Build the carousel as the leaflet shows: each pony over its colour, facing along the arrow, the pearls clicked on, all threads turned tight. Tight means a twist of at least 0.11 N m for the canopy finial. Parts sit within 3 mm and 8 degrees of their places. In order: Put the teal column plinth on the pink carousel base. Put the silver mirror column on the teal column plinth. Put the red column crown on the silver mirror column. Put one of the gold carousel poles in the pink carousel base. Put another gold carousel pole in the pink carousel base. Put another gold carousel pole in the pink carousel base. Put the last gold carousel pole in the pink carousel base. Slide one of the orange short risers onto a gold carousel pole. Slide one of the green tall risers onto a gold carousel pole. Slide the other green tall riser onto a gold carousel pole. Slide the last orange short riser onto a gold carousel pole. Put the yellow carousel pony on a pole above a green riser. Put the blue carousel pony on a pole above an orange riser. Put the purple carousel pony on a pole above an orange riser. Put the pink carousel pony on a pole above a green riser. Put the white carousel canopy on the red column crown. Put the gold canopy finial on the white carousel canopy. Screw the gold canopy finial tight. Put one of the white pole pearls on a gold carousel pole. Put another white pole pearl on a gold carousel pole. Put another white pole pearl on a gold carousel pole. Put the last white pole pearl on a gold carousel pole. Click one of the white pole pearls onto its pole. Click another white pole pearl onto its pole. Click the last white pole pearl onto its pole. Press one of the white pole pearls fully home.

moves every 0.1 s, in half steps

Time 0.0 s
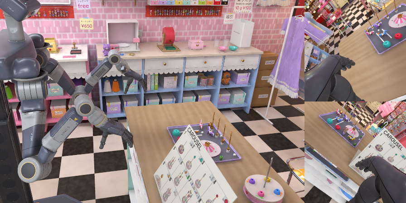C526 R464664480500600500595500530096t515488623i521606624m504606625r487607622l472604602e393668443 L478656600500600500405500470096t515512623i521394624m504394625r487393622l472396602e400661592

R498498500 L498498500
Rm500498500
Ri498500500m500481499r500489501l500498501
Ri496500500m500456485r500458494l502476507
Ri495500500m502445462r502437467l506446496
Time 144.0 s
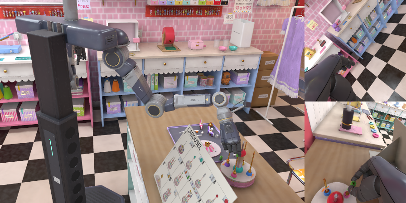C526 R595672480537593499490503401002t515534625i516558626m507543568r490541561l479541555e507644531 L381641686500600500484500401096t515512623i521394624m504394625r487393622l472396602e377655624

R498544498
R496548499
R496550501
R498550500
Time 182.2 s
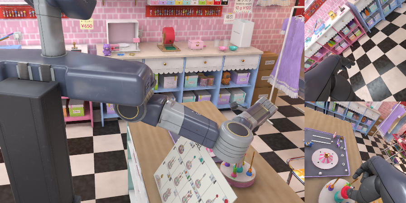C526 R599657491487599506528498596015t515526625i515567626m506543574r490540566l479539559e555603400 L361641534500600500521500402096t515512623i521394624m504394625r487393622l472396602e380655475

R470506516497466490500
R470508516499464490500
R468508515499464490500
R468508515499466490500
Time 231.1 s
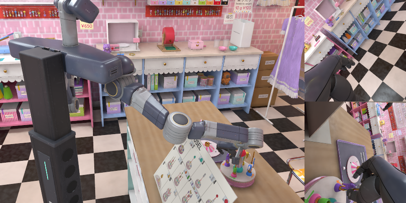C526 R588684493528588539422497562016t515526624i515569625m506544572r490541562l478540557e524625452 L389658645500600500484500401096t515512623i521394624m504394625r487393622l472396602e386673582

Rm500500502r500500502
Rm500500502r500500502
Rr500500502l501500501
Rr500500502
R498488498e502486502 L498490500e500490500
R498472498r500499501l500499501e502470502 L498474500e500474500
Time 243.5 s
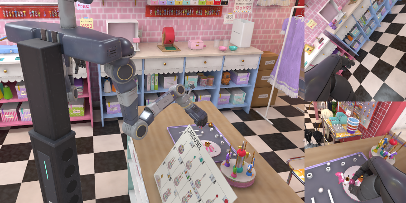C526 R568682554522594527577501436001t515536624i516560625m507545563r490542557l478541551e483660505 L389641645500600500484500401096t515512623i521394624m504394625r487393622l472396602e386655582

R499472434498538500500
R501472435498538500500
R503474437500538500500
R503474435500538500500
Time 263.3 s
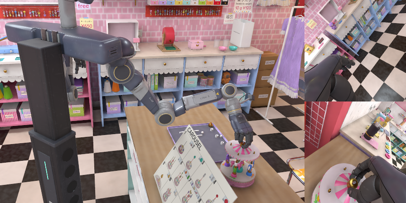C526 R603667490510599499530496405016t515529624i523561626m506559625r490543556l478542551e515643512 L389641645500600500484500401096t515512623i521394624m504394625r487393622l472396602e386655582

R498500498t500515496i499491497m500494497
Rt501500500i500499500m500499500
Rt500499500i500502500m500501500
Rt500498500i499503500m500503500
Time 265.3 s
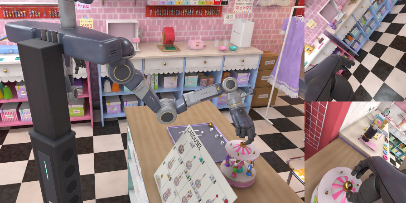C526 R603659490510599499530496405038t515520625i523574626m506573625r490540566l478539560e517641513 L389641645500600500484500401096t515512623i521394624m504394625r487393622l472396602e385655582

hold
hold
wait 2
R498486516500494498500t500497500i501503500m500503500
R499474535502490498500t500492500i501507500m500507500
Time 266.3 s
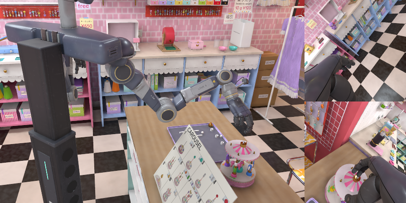C526 R603653507513599503545497411053t515513625i524581626m506580625r490540566l478539560e516641517 L389641645500600500484500401096t515512623i521394624m504394625r487393622l472396602e386655582

R502492597503474495500
R502494597505472495500
R502496597505472495500
R502496597506472497500
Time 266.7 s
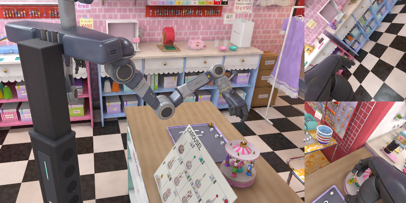C526 R604653529515598508563497422053t515513625i524581626m506580625r490540566l478539560e514641522 L389641645500600500484500401096t515512623i521394624m504394625r487393622l472396602e386655582

R504498596506472497500
R504500596505472495500
R502502597505472495500
R502504597506474497500
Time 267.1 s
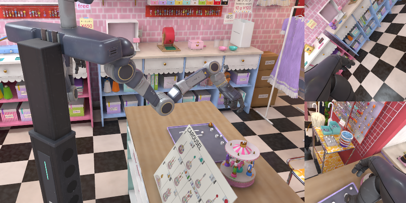C526 R605653551515598515578498438053t515513625i524581626m506580625r490540566l478539560e513639528 L389641645500600500484500401096t515512623i521394624m504394625r487393622l472396602e386655582

R504504596508474497500
R503506594508472497500
R503508594506472497500
R503510594506474499500
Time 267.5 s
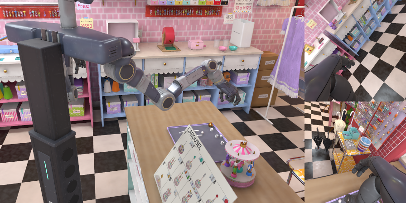C526 R606655573512597522589499455053t515513625i524581626m506580625r490540566l478539560e514635533 L389641645500600500484500401096t515512623i521394624m504394625r487393622l472396602e385655582

R503512589506474499500
R502514583506476497500
R502516570506480497500
R502518556506484499500
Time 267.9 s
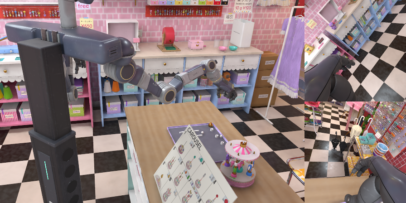C526 R607658592508596528596500472053t515513625i524581626m506580625r490540566l478539560e515629538 L389641645500600500484500401096t515512623i521394624m504394625r487393622l472396602e385655582

R502522542504488499500
R500522528502492500500
R498514512502496500500
hold
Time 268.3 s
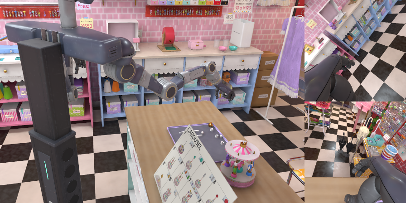C526 R607663600506595530598500479053t515513625i524581626m506580625r490540566l478539560e516626540 L389641645500600500484500401096t515512623i521394624m504394625r487393622l472396602e385655582

hold
hold
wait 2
R499498496
R501498496
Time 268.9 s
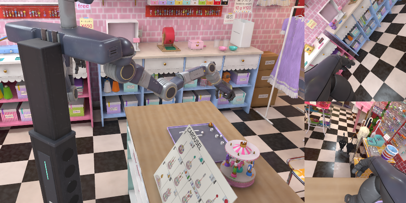C526 R607663600506595530598500479053t515513625i524581626m506580625r490540566l478539560e516626540 L389641645500600500484500401096t515512623i521394624m504394625r487393622l472396602e385655582

hold
hold
hold
R498500498 L498502498
R498510498e504512497 L498512498e500512502
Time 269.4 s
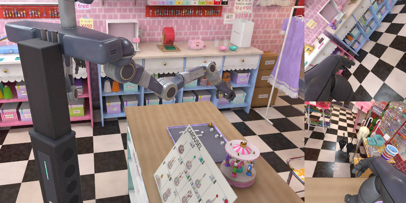C526 R607663599506595530598500478053t515513625i524581626m506580625r490540566l478539560e516626540 L389641645500600500484500401096t515512623i521394624m504394625r487393622l472396602e385656582

R498524498e504526497 L498524498e501526504
R497538496e500536502 L500536498e502538502
R498546498e500538502 L500546498e501542494
R498548500e500540500 L498550498e499544490
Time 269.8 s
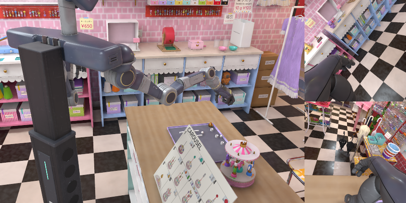C526 R607671599506595530598500479053t515513625i524581626m506580625r490540566l478539560e517634539 L389649645500600499484499401096t515512623i521394624m504394625r487393622l472396602e385663581

R498544498e502538500 L498546498e499542494
R497540496e500538502 L498542498e500540498
R497538496e500538502 L498538498e500540502
R498536498e502538502 L500538498e501540504
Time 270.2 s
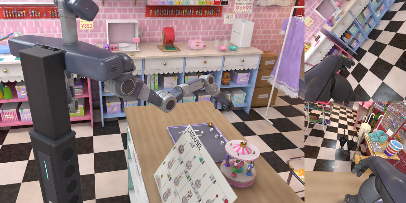C526 R607681599506595530598500479053t515513625i524581626m506580625r490540566l478539560e516643539 L389659645500600500484500401096t515512623i521394624m504394625r487393622l472396602e385673580

R498540498e502538502 L500540498e500542502
R498538498e502538502 L498538498e501540504
R498538498e502538502 L498540498e500540502
R498538498e502538502 L498540498e502540502
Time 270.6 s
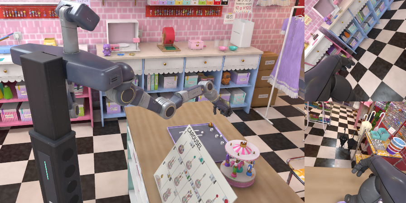C526 R607690599506595530598500478053t515513625i524581626m506580625r490540566l478539560e517652539 L389668645500600500484500401096t515512623i521394624m504394625r487393622l472396602e385682581

R498538498e502538502 L498540498e502540502
R498532498e502536502 L500532500e501538508
R498520498e503530504 L500520500e502528514
L498508498e501514510
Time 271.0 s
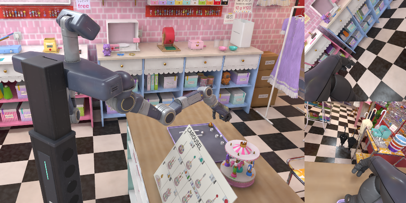C526 R607698599506595530598500478053t515513625i524581626m506580625r490540566l478539560e517661539 L389676645500600500484500401096t515512623i521394624m504394625r487393622l472396602e385690582

hold
hold
hold
hold
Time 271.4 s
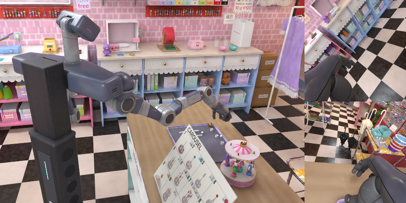C526 R607698599506595530598500478053t515513625i524581626m506580625r490540566l478539560e517661539 L389676645500600500484500401096t515512623i521394624m504394625r487393622l472396602e385690583

R498516500
R498528500
R498530498
R498526498
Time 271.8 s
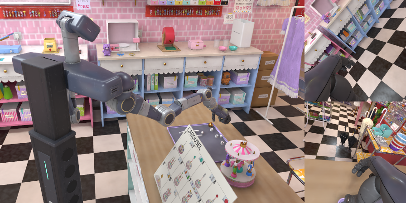C526 R607703600506595530598500479053t515513625i524581626m506580625r490540566l478539560e516662539 L389676645500600500484500401096t515512623i521394624m504394625r487393622l472396602e385691583

R498522498
R498516498
hold
R495502497
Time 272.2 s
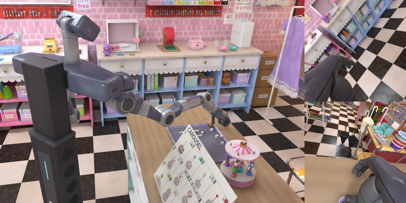C526 R607706600506595530598500478053t515513625i524581626m506580625r490540566l478539560e516662539 L389676645500600500484500401096t515512623i521394624m504394625r487393622l472396602e385691583

R493498495
R489498493
R487498492
R487498492
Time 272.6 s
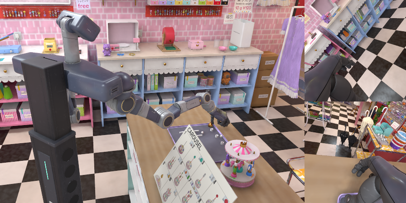C526 R605706599507595530598500479053t515513625i524581626m506580625r490540566l478539560e515665538 L389676645500600500484500401096t515512623i521394624m504394625r487393622l472396602e385691583

R489498492
R489498492
R489500492
R489498492
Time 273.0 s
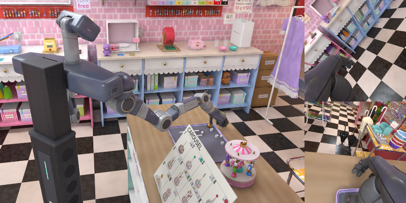C526 R603706597507595530598500478053t515513625i524581626m506580625r490540566l478539560e513668537 L389676645500600500484500401096t515512623i521394624m504394625r487393622l472396602e385691583

R493496495
R500492500
R502486502
R500480498
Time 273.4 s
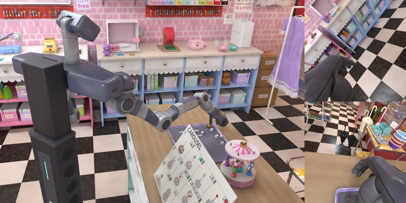C526 R603705597506595530598500478053t515513625i524581626m506580625r490540566l478539560e513668537 L389676645500600500484500401096t515512623i521394624m504394625r487393622l472396602e385691583

R498474498
R498474498
R498484498
hold
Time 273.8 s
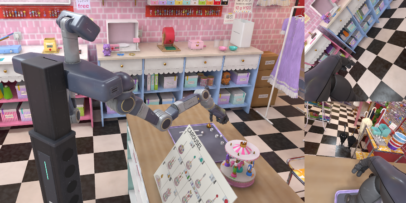C526 R602701597507595530598500478053t515513625i524581626m506580625r490540566l478539560e513667537 L389676645500600500484500401096t515512623i521394624m504394625r487393622l472396602e385691583

hold
R486484498490496501500t500506500i500495500m500496500
R471472498480494503500i500494500m500495500
R462478501475492506500t500503499i499498499m500499499
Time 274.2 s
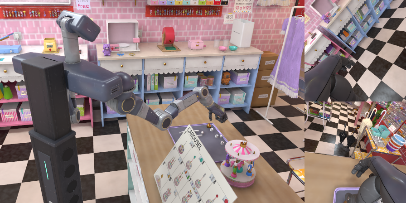C526 R600698596505597523598500481045t515517625i524577626m506577625r490540566l478539560e513666538 L389676645500600500484500401096t515512623i521394624m504394625r487393622l472396602e385691583

R458494500469492507500t500510498i499495499m500495499r500500499l500500499
R459508498468492505500t499500500i500499500m501500500r500500501l501500500
R465512499474494504500t500506499i500495499m500496499r500500499l501500499
R480508499486496502500t500497501i500501500m500500501r500500501l501500500
